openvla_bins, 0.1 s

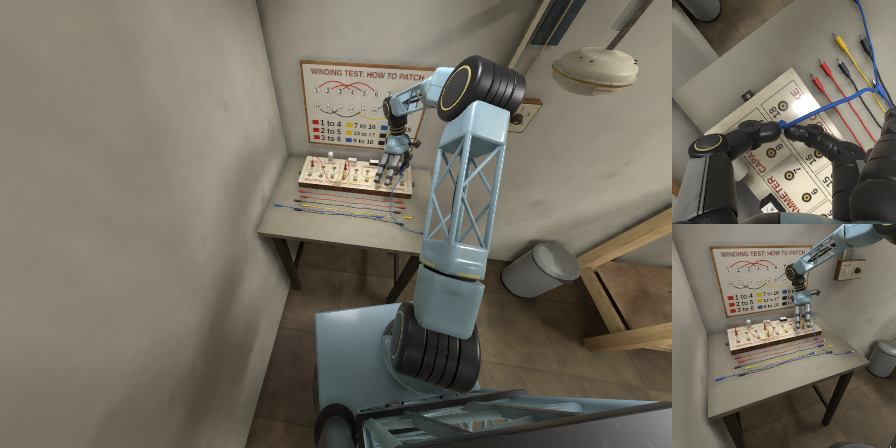R 294 -238 1027, 22 78 59, -75 52 -41, 3, tips 0 -16 158, 30 126 156, 0 10 160, -30 126 156. Base. Camera 786, 0 -59 -81

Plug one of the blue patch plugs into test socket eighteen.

131 133 127 123 132 125 0 128 128 128 128 128 128 128 128 128 128 128 128 128 128 128
